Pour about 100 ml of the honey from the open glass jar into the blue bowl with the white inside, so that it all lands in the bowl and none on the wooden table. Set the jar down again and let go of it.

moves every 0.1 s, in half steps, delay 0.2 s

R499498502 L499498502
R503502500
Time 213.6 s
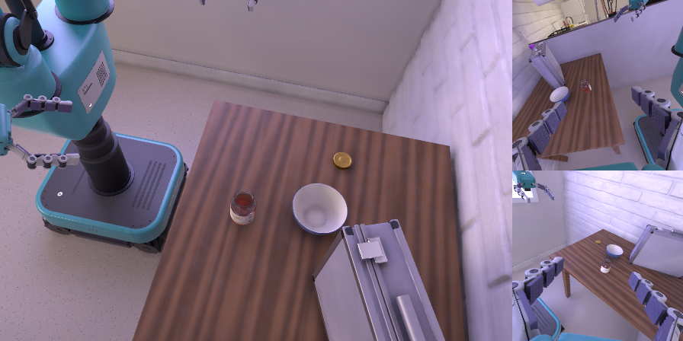C558 R418658365587540530533501406116e359569422 L485662473486543411402505518116e412576518

R511508498499500502500
R528522495498498503500 L497496500
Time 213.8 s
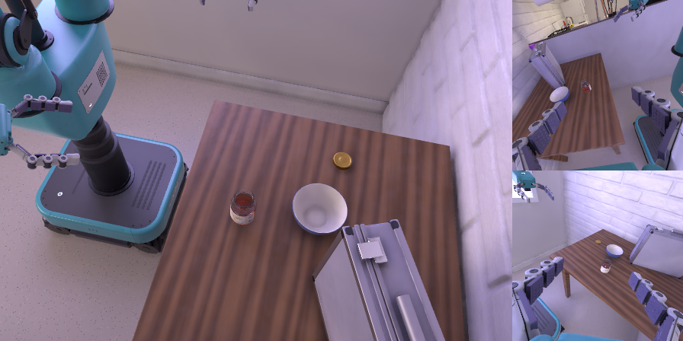C558 R418658365587540531533501406116e359569422 L485662473486543411402505518116e412576518

R547540492496498505500
R568556488497496508500
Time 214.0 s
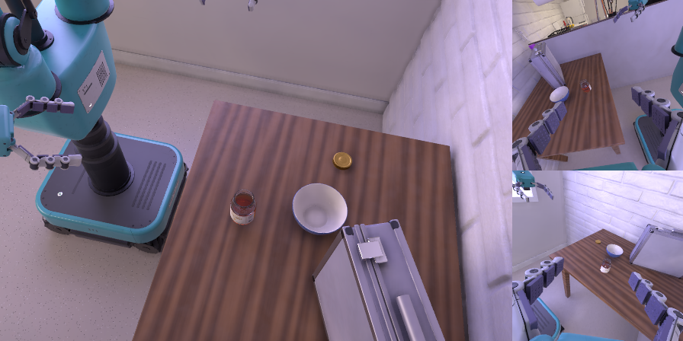C558 R419659365586540531533501406116e360569422 L485662473486543411402505518116e412576518

R585570485496496509500
R593578483495496511500
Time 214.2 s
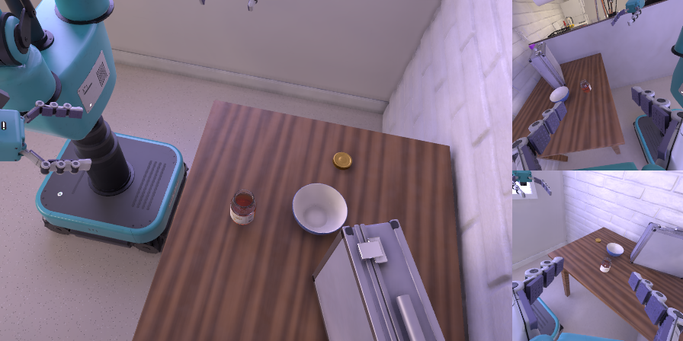C558 R424663364585542531534501406116e360569418 L485661473486543411402505518116e412576518

R597582486495496511500
R597582486495496511500
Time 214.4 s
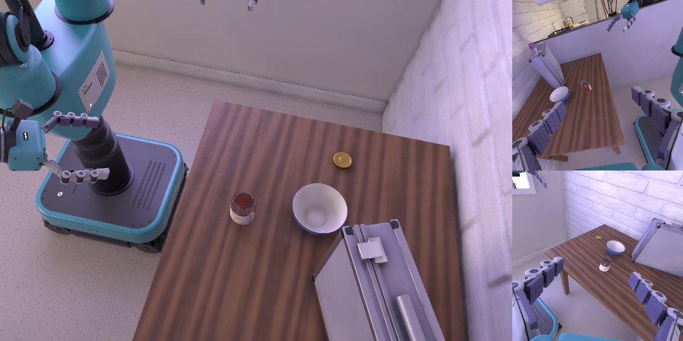C558 R431669363584544532535501406116e362570411 L485661473486543411402505518116e412576518

R595582487493496513500
R597584489493496513500
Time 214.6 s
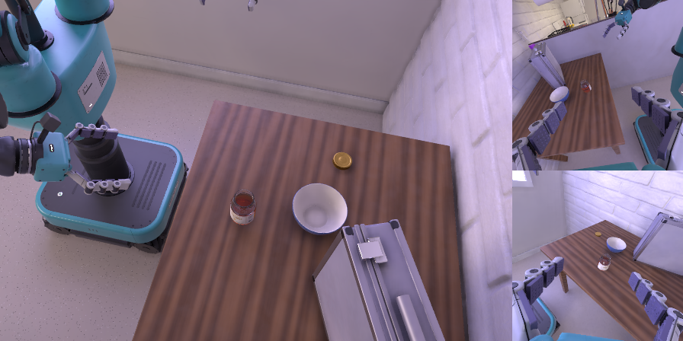C558 R440676362582547532536501407116e366572402 L485662472486543411402505518116e412576518

R596584490492496514500
R597584491492496514500
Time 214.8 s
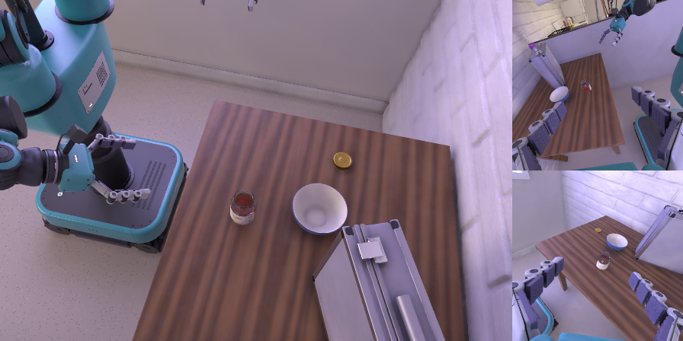C558 R446682361580550533537501407116e372575395 L485661472486543411402505518116e411576518

R596586493491494516500
R597586496491494516500
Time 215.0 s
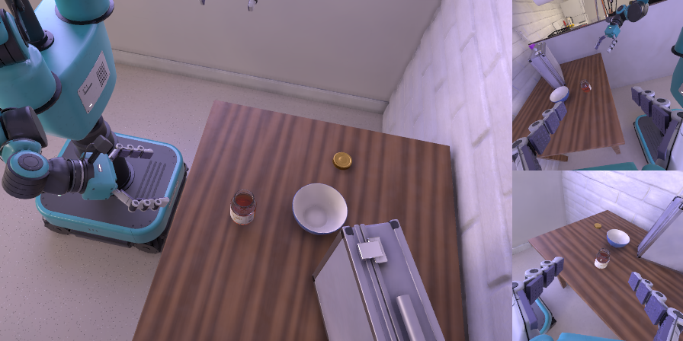C558 R456691360577554533539500408116e378579389 L485661472486543411402505518116e411576518

R594588499490494517500
R592586502492492519500
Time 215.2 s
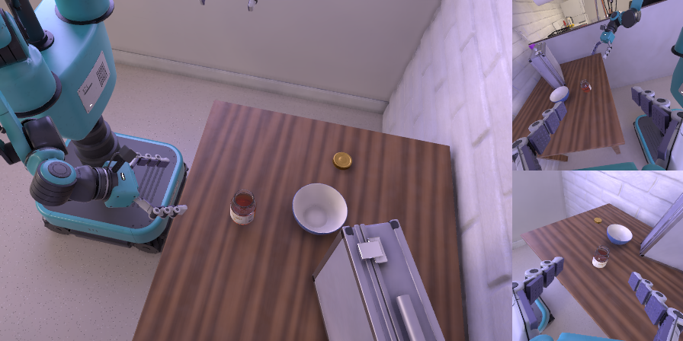C558 R464698359574558533541500409116e385583385 L485661472486543411402505518116e411576518

R589586507490492520500
R579580510490492520500
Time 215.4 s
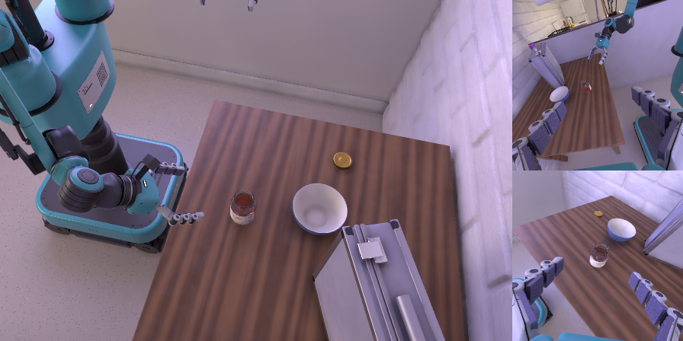C558 R471704359572562533542500409116e392588381 L485662472486543411402505518116e411576518

R567570514490494517500
R548552512492496514500
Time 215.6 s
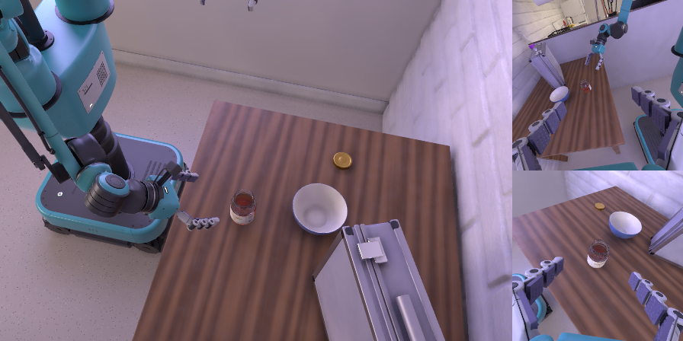C558 R480714359566567533545500411116e399593380 L485662472486543411402505518116e411576518

R532534511
R516518509
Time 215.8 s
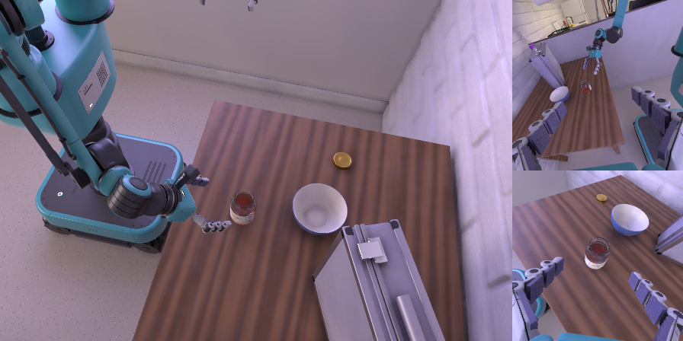C558 R486720360562572533547500412116e405597379 L485662472486543411402505518116e411576518

hold
hold
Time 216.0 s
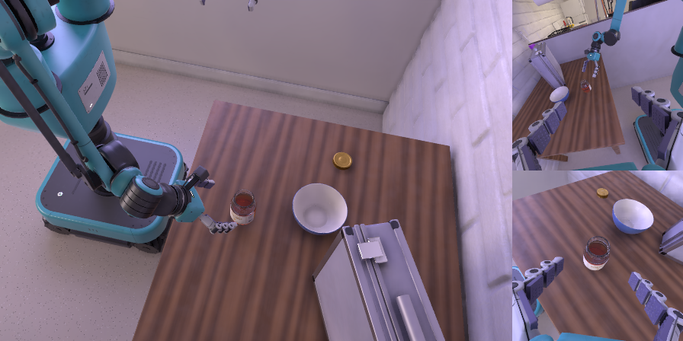C558 R488723361560573532547500412116e408600380 L485662472486543411402505518116e411576518

hold
hold
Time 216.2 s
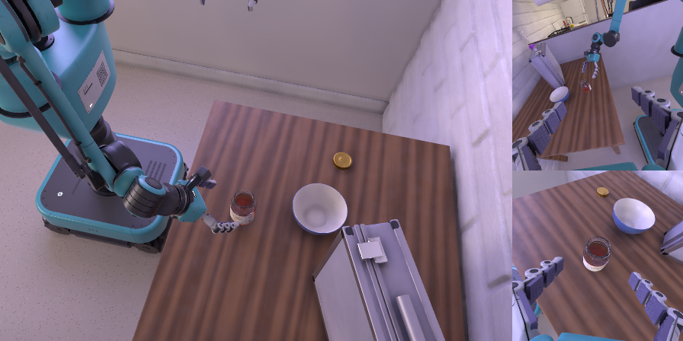C558 R489724362560574532547500412116e409601380 L485661472486543411402505518116e411576518

hold
hold
R497492500
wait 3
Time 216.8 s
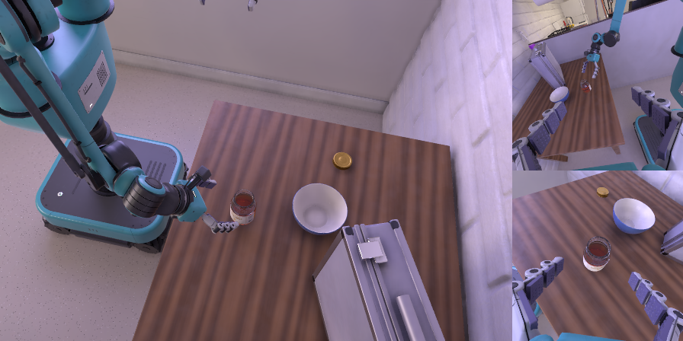C558 R489724362560574532547500412116e409601380 L485662473486543411402505518116e411576518

hold
R504502505
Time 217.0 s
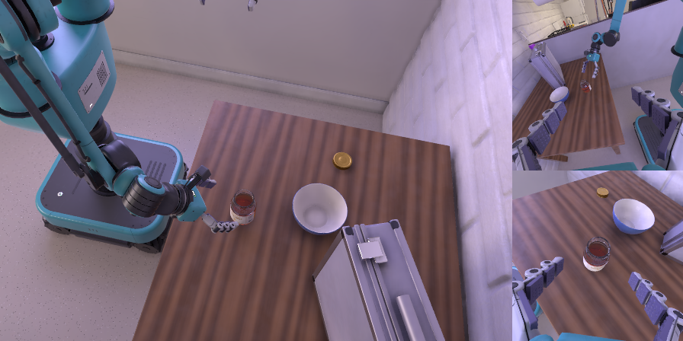C558 R489723362560574532547500412116e409600380 L485661472486543411402505518116e411576518

R509512509
R519526514
R528538520
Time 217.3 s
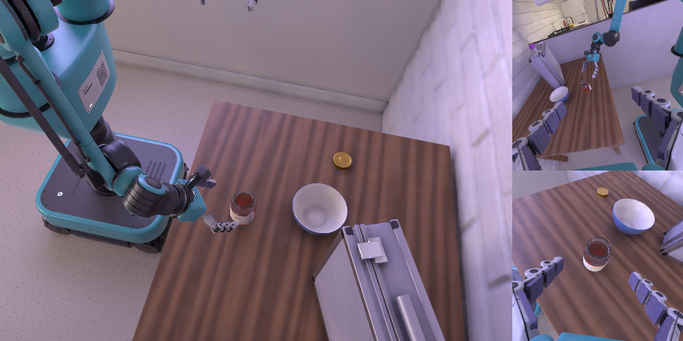C558 R489724362560574532547500412116e409600380 L485661472486543411402505518116e411576518

R537548524
R540552526
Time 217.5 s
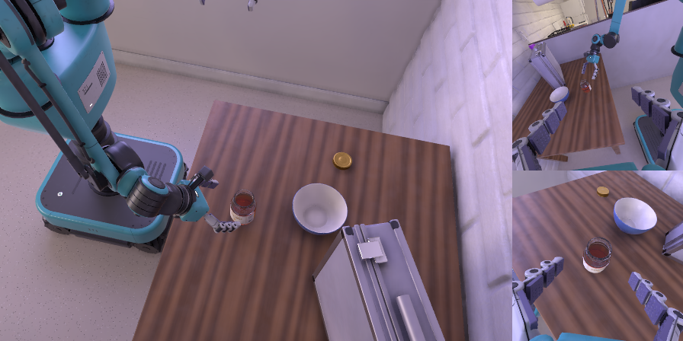C558 R491726363560574532547500412116e411602380 L485661473486543411402505518116e411576518

R540552526
R538548525
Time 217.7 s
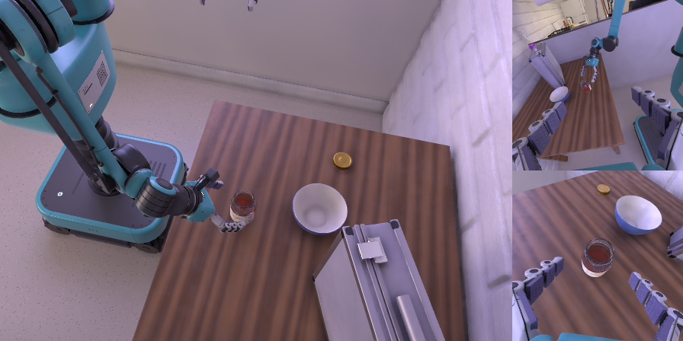C558 R494729365560574532547500412116e414605379 L485662472486543411402505518116e411576518

R532542521
R527532517
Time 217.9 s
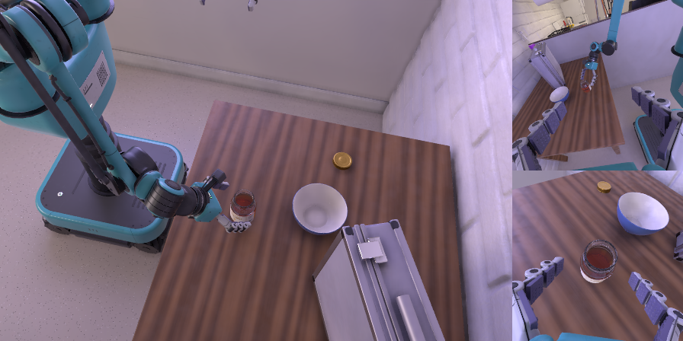C558 R497734367560574532547500412116e418610379 L485662472486543411402505518116e411576518

R519522511
R513512509
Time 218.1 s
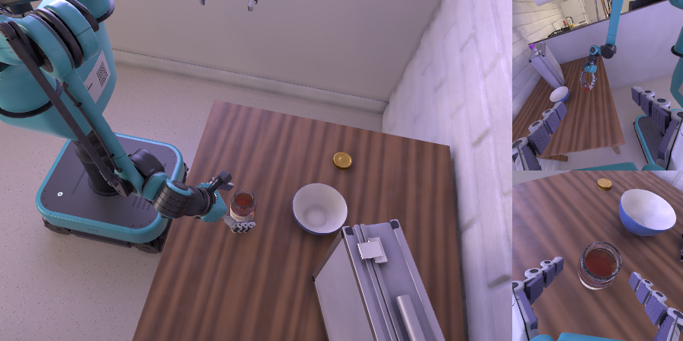C558 R501739369560574532547500412116e421614379 L485662473486543411402505518116e411576518

R506506505
hold
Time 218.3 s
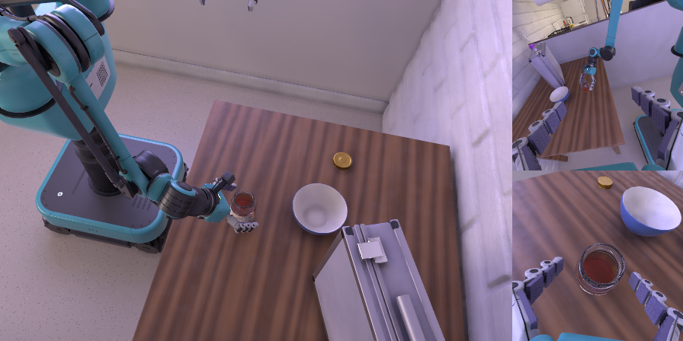C558 R502741370560574532547500412116e422616380 L485662473486543411402505518116e411576518

hold
R497496500500498500460
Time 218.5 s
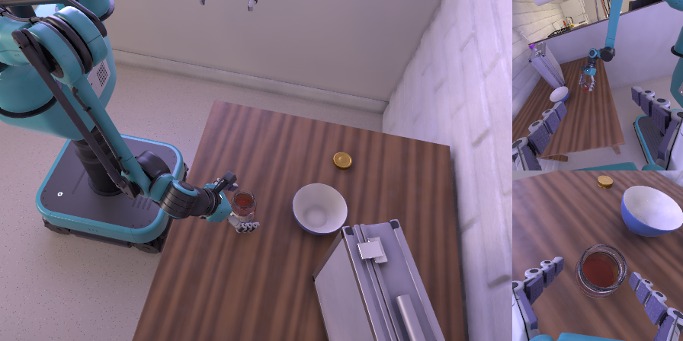C558 R503742370560574532547500412116e423617380 L485661473486543411402505518116e411576518

R497496500500498500460
R499496502500500500460
hold
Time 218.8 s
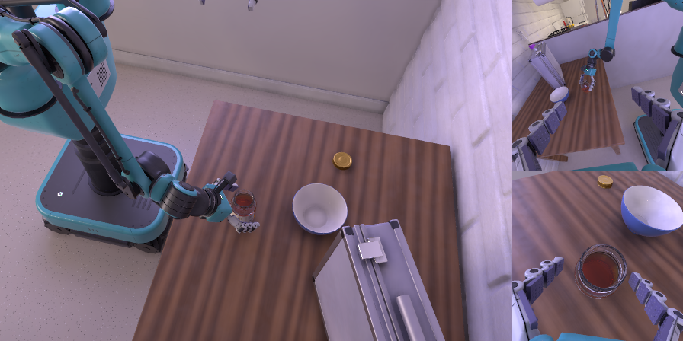C558 R503742370560574532547500412116e423617380 L485661473486543411402505518116e411576518

R499496502500500500460
R497496500498500499460
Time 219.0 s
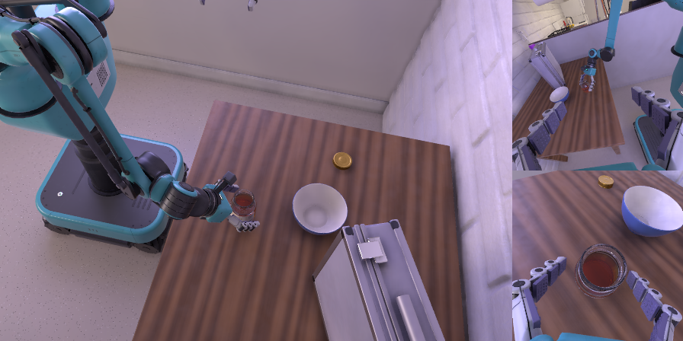C558 R503742370559574532548500412100e423617380 L485661473486543411402505518116e411576518

R498496499498500499460
R498496499500500500460
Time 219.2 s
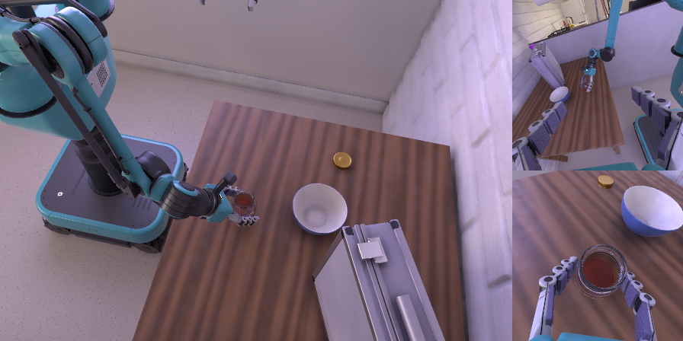C558 R503742370559574532547501412075e423617380 L485662473486543411402505518116e411576518

R499496502500500500490
R499496502500500500490
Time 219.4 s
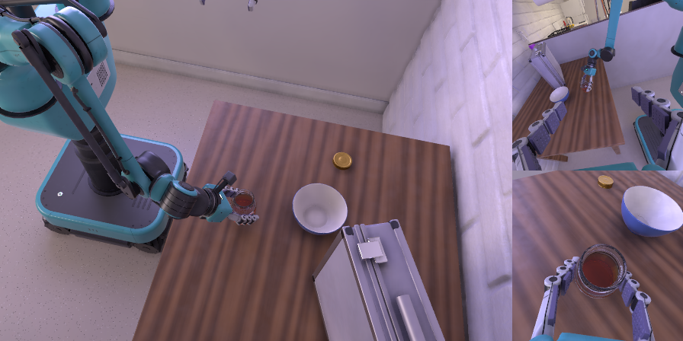C558 R503742370560574532547500412067e423617380 L485662473486543411402505518116e411576518

R499496502500500500490
hold
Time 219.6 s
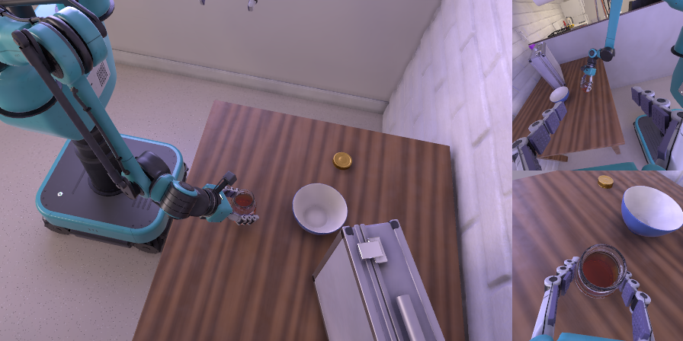C558 R503742370559574532547500412067e423617380 L485662473486543411402505518116e411576518

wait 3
R500488500
R500476500
R506456499
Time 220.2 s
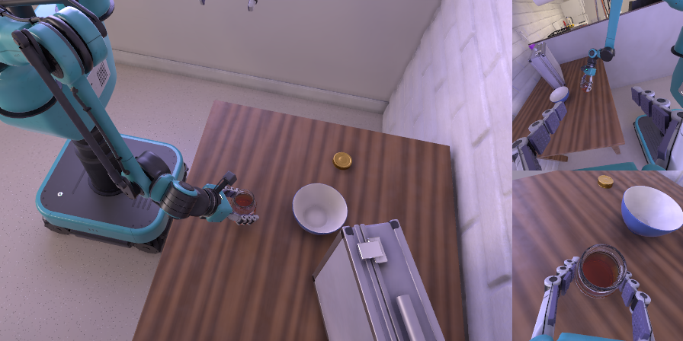C558 R503742370559574532547500412067e423617380 L485662472486543411402505518116e411576518

R514436498498502499500
R534416490498506499500
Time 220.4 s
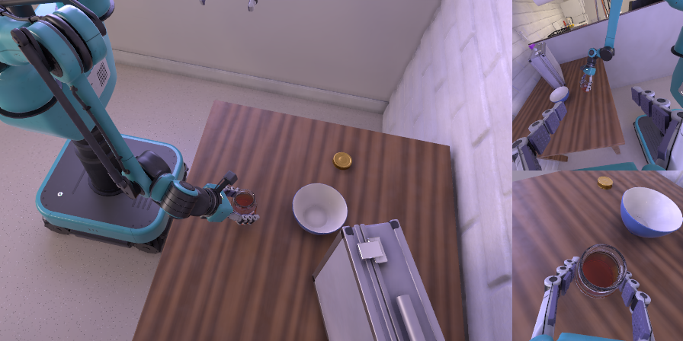C558 R504741370559574532547501412067e423616380 L485662472486543411402505518116e411576518

R556406484498512499500
R578410477491512499500
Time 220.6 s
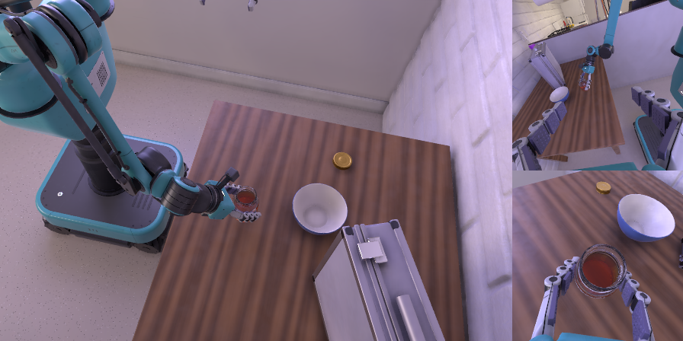C558 R505735370559574532547500412067e422613381 L485661472486543411402505518116e411576518

R595420475482510497500
R603436470472502497500
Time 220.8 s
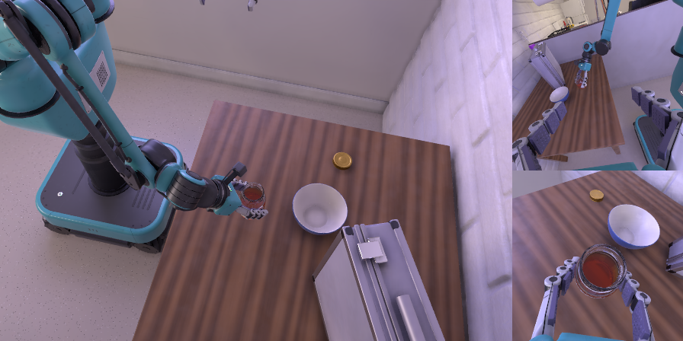C558 R510728368560574530544500410067e420608384 L485661472486543411402505518116e411576518

R604448472465492497500
R599462473461484496500
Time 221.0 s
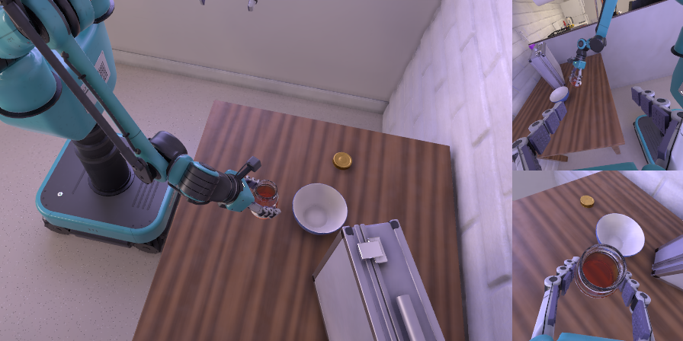C558 R516723366561575526542497409067e419605387 L485662472486543411402505518116e411576518

R593470473459480495500
R588478474459478495500
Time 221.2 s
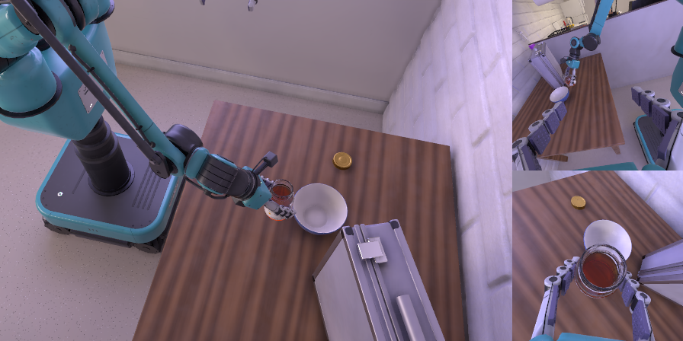C558 R527718363560578518544486411067e421605390 L485662473486543411402505518116e411576518

R585484475460476494500
R585488475460474494500
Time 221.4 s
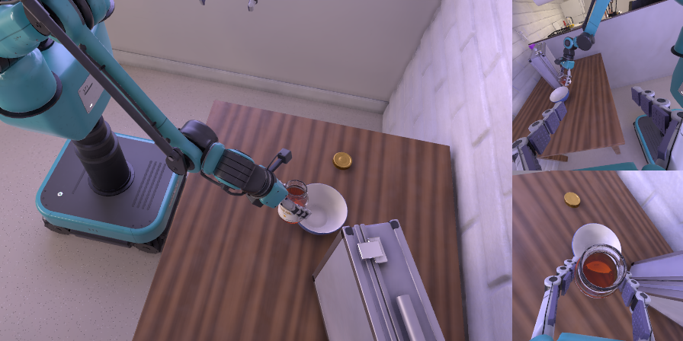C558 R535716361560579512549475417067e423606392 L485662472486543411402505518116e411576518

R584492476461476492500
R578496477467478491500
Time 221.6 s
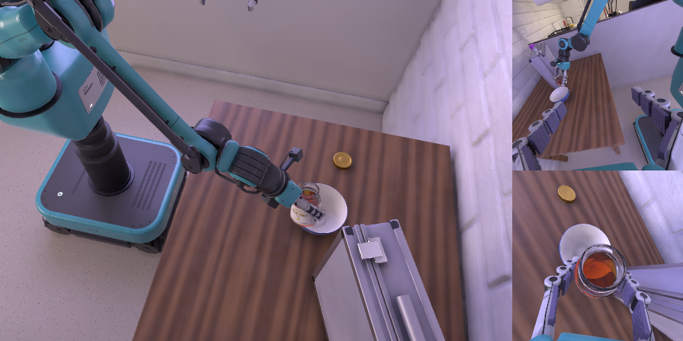C558 R541715359560579509553468422067e425609392 L485662473486543411402505518116e411576518

R567498482471482492500
R551498485480488493500
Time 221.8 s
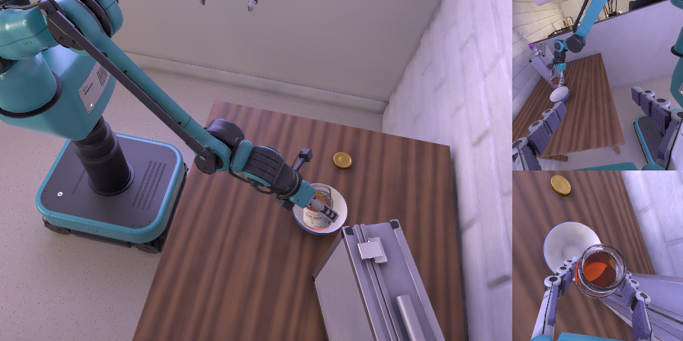C558 R548715357561579505558459430067e428613393 L485662473486543411402505518116e411576518

R534498490486492495500
R519496494
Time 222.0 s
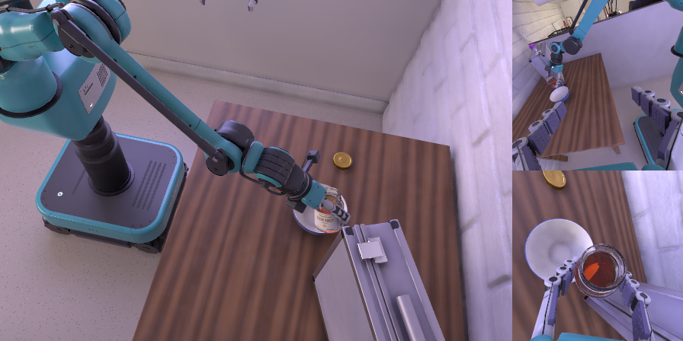C558 R555715356563578502561452437067e431617393 L485662473486543411402505518116e411576518

hold
hold
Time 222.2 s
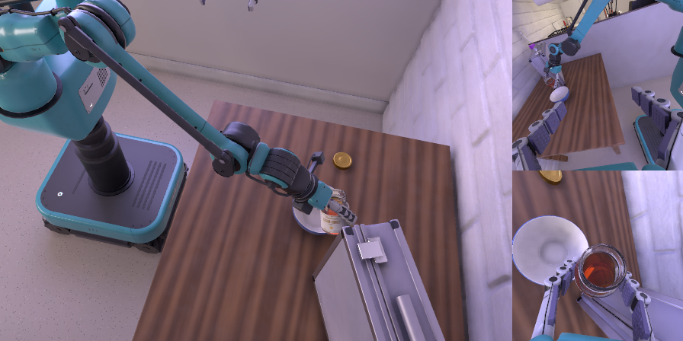C558 R559715354564577500562448442067e432619393 L485662473486543411402505518116e411576518

hold
R499494502496496499500
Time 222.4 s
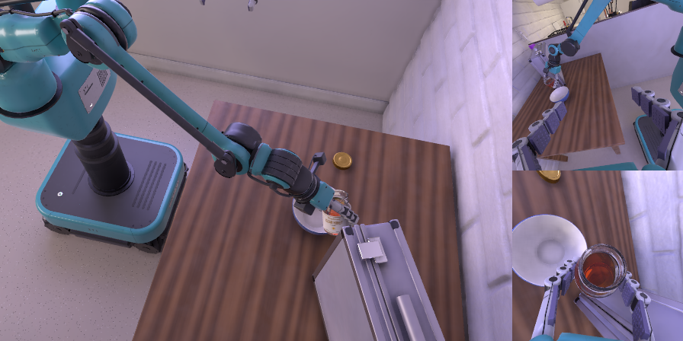C558 R560715354564577499562447442067e433620393 L485662473486543411402505518116e411576518

R502494501492492497500
R503494502486486495500
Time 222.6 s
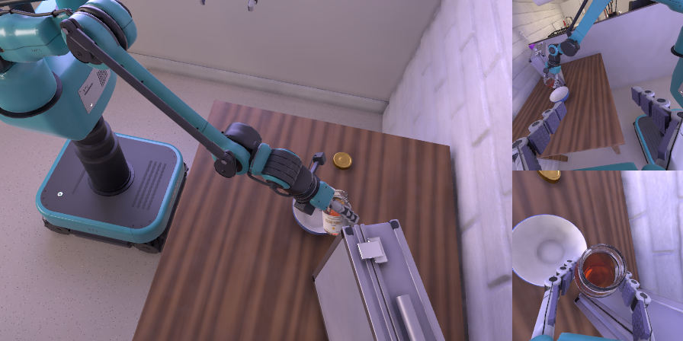C558 R560715354564576499562447442067e433621393 L485662473486543411402505518116e411576518

R506494502481480492500
R506494505477474491500
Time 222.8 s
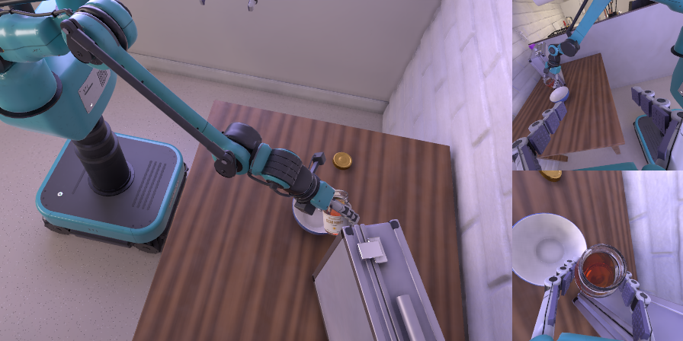C558 R560716354565576499563445445067e433621393 L485662473486543411402505518116e411576518

R506496505474472488500
R505496506475474487500
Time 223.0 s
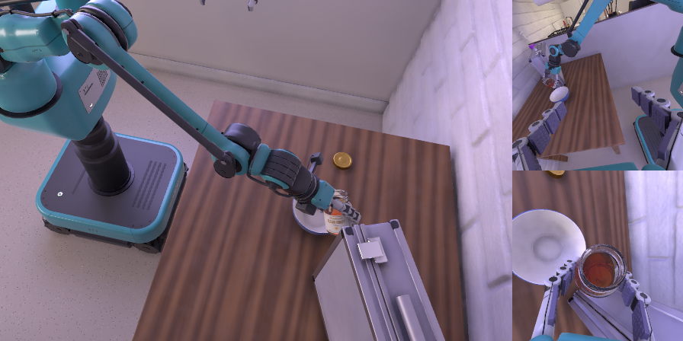C558 R561715354567574499565441453067e433621393 L485662473486543411402505518116e411576518

R505496506473474486500
R504496508473476483500
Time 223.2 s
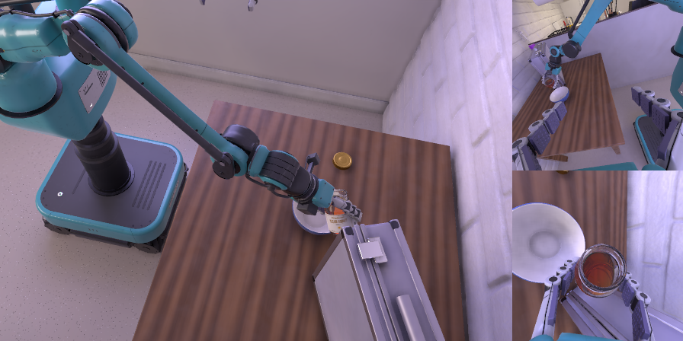C558 R562716355569572499567435463067e433621393 L485662473486543411402505518116e411576518

R507496507473476483500
R507498507472478480500
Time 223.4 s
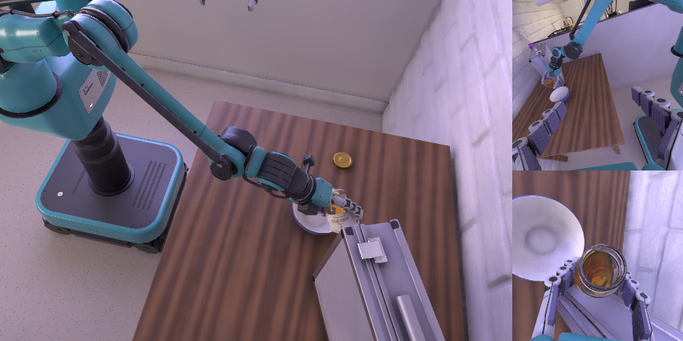C558 R562716355572570499566431470067e433621393 L485662473486543411402505518116e411576518

R507498507472478480500
R507498507474480478500
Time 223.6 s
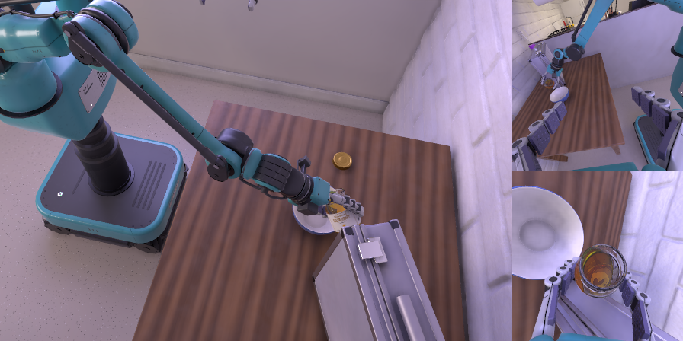C558 R563716356575566499564426481067e433622393 L485662473486543411402505518116e411576518

R507498507475482477500
R504496508473482476500
